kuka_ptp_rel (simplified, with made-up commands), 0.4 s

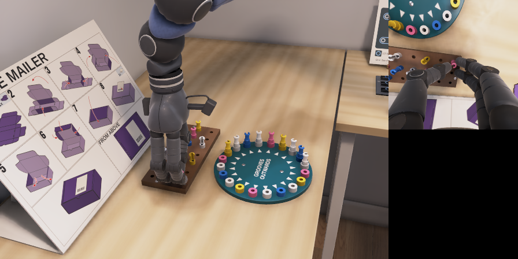R joints 127 21 -117 97 -70 35 69, 764 -42 40, -4 5 -100, -10 99 5, 7, tips 0 -15 176, 15 14 178, -15 14 178. Torso joints 312. Base. Camera 477 541 538, 33 -78 -53, -93 -36 -5

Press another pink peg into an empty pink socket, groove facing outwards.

PTP_REL {A1 0.16, A2 -0.04, A3 0.10, A4 -0.14, A5 -0.21, A6 0.22, A7 -0.13}
GRIP(0.0)
SET_thumb({thumb_x 0.0, thumb_y 3.7, thumb_z 0.0})
SET_index({index_x 0.0, index_y -4.6, index_z 0.1})
SET_middle({middle_x 0.0, middle_y -4.6, middle_z 0.1})
